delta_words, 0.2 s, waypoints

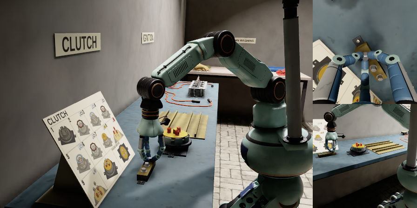R -12 444 1013, 0 100 1, 30 1 -95, 10, tips 0 -12 146, 13 8 145, -10 6 146. Base. Camera 476, 1 24 97, 100 -3 0

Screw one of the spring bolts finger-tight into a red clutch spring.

R right 1 up 12 tipaway 0 close 10t500504498i497498499m503498498 B499500500
